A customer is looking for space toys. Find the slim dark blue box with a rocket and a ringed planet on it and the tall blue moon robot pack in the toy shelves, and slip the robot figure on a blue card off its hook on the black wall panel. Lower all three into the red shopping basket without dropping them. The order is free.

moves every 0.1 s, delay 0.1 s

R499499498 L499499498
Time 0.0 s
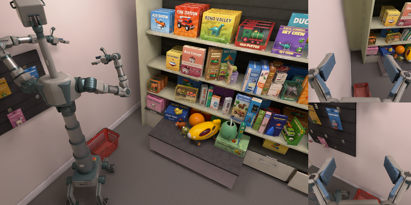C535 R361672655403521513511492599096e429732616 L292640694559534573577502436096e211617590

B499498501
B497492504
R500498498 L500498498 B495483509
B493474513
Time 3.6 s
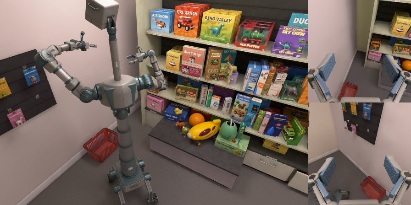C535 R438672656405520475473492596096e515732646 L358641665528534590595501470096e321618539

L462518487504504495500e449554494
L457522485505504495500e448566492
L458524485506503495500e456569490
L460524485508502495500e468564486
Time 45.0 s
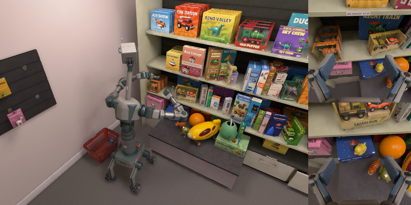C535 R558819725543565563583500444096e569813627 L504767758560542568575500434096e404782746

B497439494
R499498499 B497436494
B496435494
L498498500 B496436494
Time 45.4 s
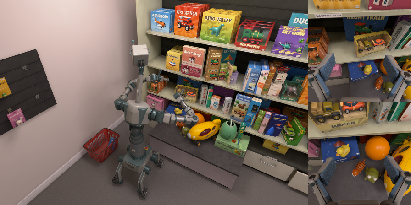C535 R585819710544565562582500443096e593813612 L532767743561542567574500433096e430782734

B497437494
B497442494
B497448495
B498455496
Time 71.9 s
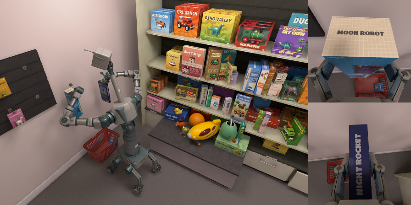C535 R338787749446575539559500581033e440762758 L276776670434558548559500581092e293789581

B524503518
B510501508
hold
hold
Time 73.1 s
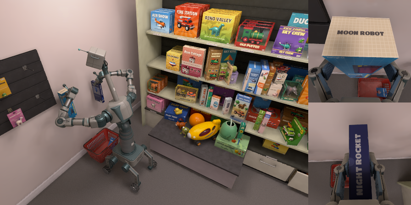C535 R321786749444574536554500584033e422762764 L265776666431557544554500584092e286789579

R501511494
R501522490
R501532487500499500500
R501541484
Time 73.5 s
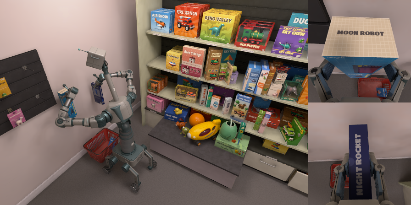C535 R321794746444574536554500584033e421764765 L265776666431557544554500584092e286789579

R501545482500499500500e488515503
R501547481e487515503
R501548480499498499500e484517502 L502498499
R501549480 L503503499
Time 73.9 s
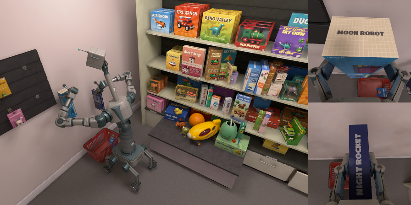C535 R321815738443574536553500585033e417770766 L265776666431557544554500584092e286789579

R500547481500499500500 L505508499
R500547481500499500500 L507518499
R501547481 L510527499500501500500
R501547481500499499500 L511534499
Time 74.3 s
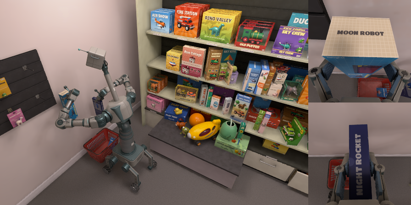C535 R320838730442574535552500586033e409780766 L267783666431557545554499584092e286792577

R501547481500498499500e478526494 L512537499499501500500
R501547482e479527493 L513538499499501500500
R501547482499499500500e480530492 L513538499500501500500
R501547482e481532490 L513539499
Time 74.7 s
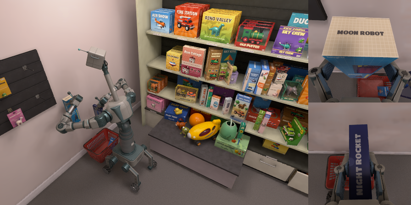C535 R320860722442574534550500587033e399792764 L271800666431557545555500583092e287801573

R501547481500498500500e482533488 L513539499499501500500
R501547482e483534486 L513537498
R501548482e484535485 L513539498499501499500
R500547482500499499500e486534483 L512538500
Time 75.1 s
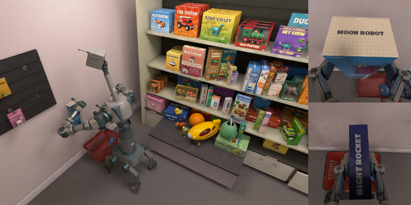C535 R319882715441574533549500587033e391807759 L276819666432557546556500583092e289810569

R501548482e488534482 L513539500500501500500
R501547484500499500500e490533481 L514538499500501500500
R502549485e493534480 L513539499
R502548488499499500500e495532480 L512538500499501500500
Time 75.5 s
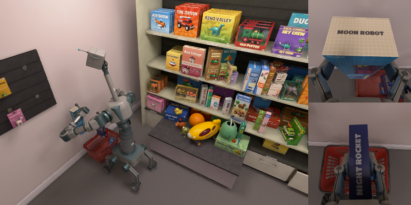C535 R319905707441574532548500588033e386822750 L281837666432557547557500582092e292820567

R503548490 L513539499
R503549492 L513539499
R503549492 L513538499500501499500
R503549492 L513538500
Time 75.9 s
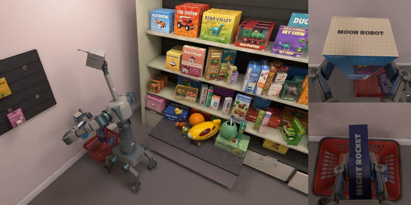C535 R319927702441574531547500588033e385837741 L286855666432557547557501582092e296829565

R503549493 L513538499499501500500
R503546494e501527469 L512534499499501500500
R503544495e501525467 L511530499
R502538497e505524469 L508521499
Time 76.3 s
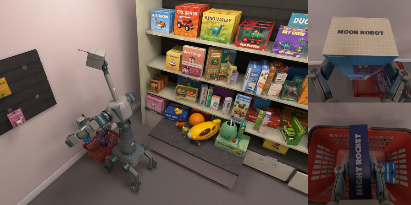C535 R320950699441574531547501588033e386851728 L290872665433557548559501581092e301837564

R501533499e510525472 L506512500
R501526501e509520475 L503503501
R501521501 L502499500
R500513502
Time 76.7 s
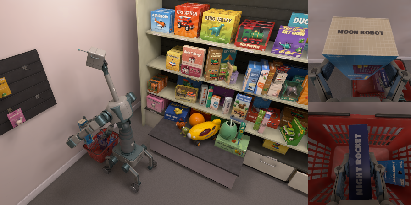C535 R321965698441575531547500588033e389861716 L292878665433557548559501581092e303840564

R501508501
hold
R501499501
L501497500
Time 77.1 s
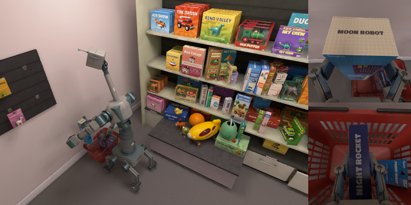C535 R320969698441575531547500588033e390863710 L292878665433557548559501581092e303840564

hold
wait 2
R500497501
R499497501
hold
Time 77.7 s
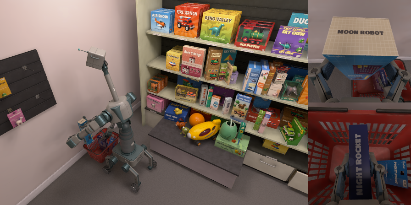C535 R320969698441575531547500588033e390863710 L292878665433557548559501581092e303840564

hold
hold
R501499500
R501501500
R501503500
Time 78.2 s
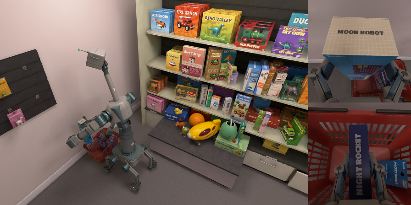C535 R320969699441575532548500588033e390863710 L292878665433557548559501581092e303840564

R501503500
R501503499
R501503499
R501503500
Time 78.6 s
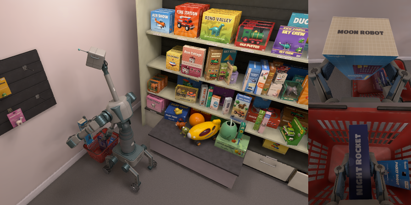C535 R320971699441575532547500588034e390865707 L292878665433557548559501581092e303840564

R501497500
hold
hold
hold
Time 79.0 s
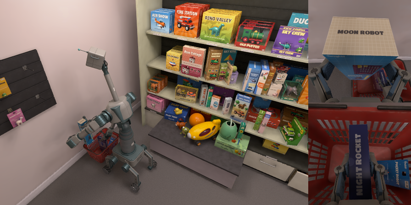C535 R320971698442575531547500588033e390865706 L292878665433557548559501581092e303840564

hold
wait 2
R501498500500500500526
hold
R501499500
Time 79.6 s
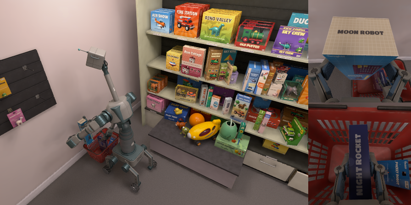C535 R320971699441575532548500588037e390865706 L292878665433557548559501581092e303840564

hold
hold
R501494500
R502490500 L502498500
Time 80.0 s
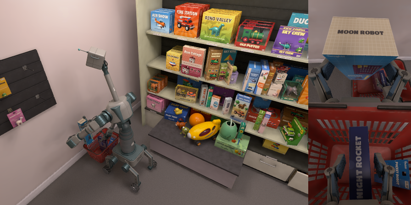C535 R320972698442575531547500588060e390865706 L292878665433557548559501581092e303840564

R503483499 L505501502
R504477499 L509505504
R507470502 L515512507501500501500
R512467505 L521518510501501502500
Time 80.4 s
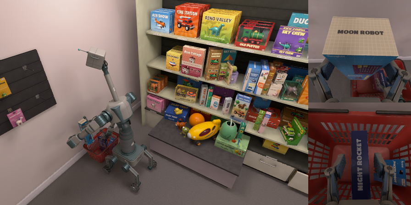C535 R321965698442575531548500588060e390862714 L294880666433557548559501581092e303842565

R518467512 L526525512
R523470519e511482538 L527528512501501501500
R528472526e516480539 L524533511
R532474529e521480538 L518537508
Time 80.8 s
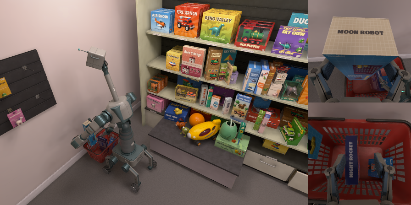C535 R328951703441575531547500588060e394854731 L303891671432554549559501581092e309851572

R533474531 L512541504
R533475531 L508545502
R530477528 L506546501499501500500
R526480523 L505547500
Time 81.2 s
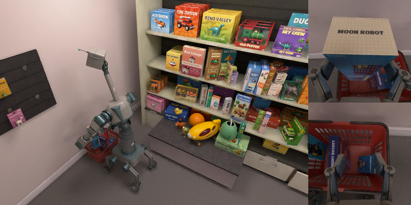C535 R342940716441575531547500588060e405845748 L309910674432554550559500580092e316859576

R518486516e524491514 L504546500e513512514
R511491510e520497508 L504546500
R506495505 L504545500
L503541500
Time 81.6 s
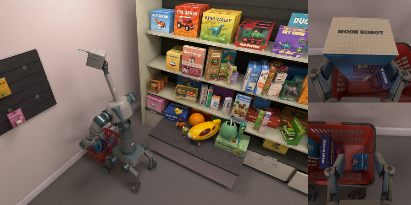C535 R350934723441575531547500588060e415840755 L310932675432553551560501580092e323865581

L502536499
L501531498
L500526498
L500521499
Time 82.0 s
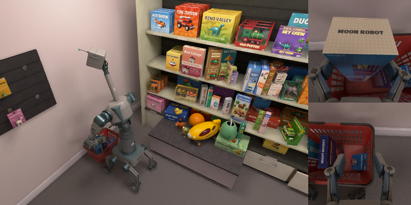C535 R351934724441575531547500588060e416840756 L311949675432553551560501580092e331870588

L500514499
L501508499
hold
hold
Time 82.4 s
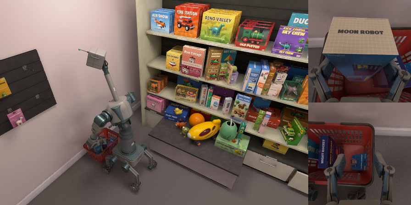C535 R351934724441575531547500588060e416840756 L311957675432554550560501580092e335872592

hold
hold
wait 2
L499498499
hold
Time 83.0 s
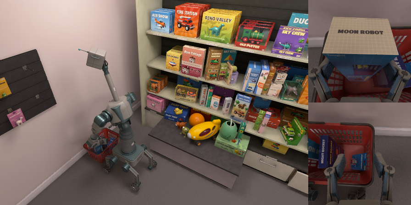C535 R351934724441575531547500588060e416840756 L311957675432554550560501580092e335872592

hold
hold
L500499499
L500501499
L501503500
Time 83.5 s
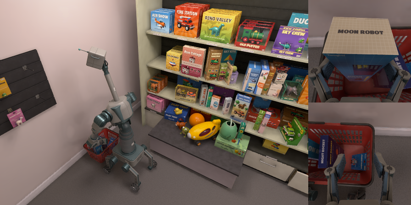C535 R351934724441575531547500588060e416840756 L311958675432554550560501580092e335872592

L501503500
L501503499
L501503499
L501503499
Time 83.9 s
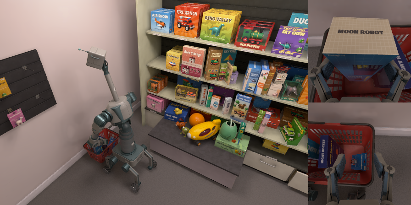C535 R351934724441575531547500588060e416840756 L311960675432554550560501580092e336872593

L500497499
hold
hold
hold
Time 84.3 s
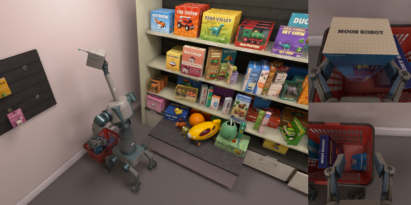C535 R351934724441575531547500588060e416840756 L311960675432554550560501580092e336872593

L501498500
hold
L500499500500500500510
hold
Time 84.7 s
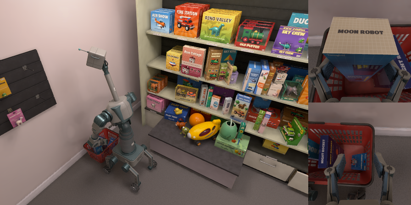C535 R351934724441575531547500588060e416840756 L311960675432554550560501580092e337872594

hold
hold
hold
L501498499
L501496499
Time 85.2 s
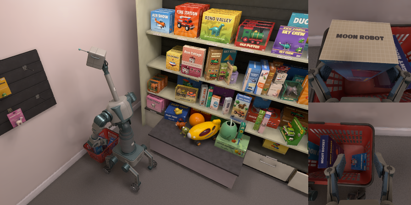C535 R351934724441575531547500588060e416840756 L311960675432554550560501580096e337872594

L501490499
L500482499
L500475499
L501471499
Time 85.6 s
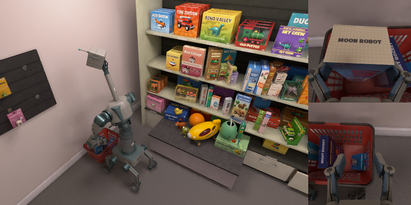C535 R351934724441575531547500588060e416840756 L311956675432554550560501580096e334872591

L501469498
L501469496
L503471489
L506472480
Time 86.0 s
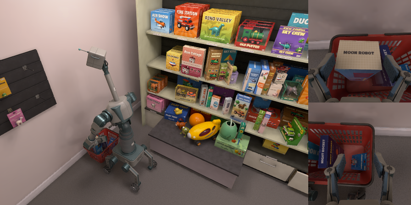C535 R351934724441574531547500588060e416840756 L312944674433555550560501580096e329869584

L508474473e490490473
L508476469e491489472
L506482475e494491477
L505488482
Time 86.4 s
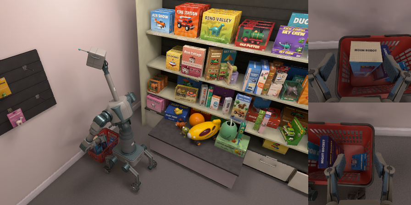C535 R351934724441574531547500588060e416840756 L315933663433555550560501580096e325864571

L503493490
hold
hold
hold
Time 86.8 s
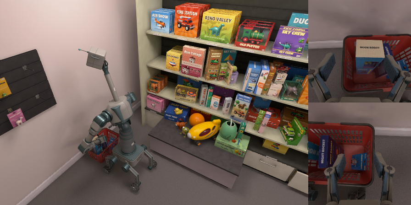C535 R351934724441575531547500588060e416840756 L316930658433554550560501580096e324862567

hold
hold
hold
hold
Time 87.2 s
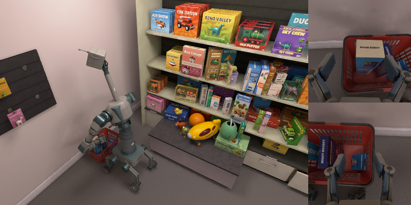C535 R351934724441575531547500588060e416840756 L316930658432554550560501580096e324863567

hold
hold
hold
hold
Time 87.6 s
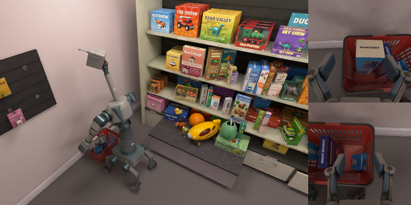C535 R351934724441575531547500588060e416840756 L316930658432554550560501580096e324863567

done
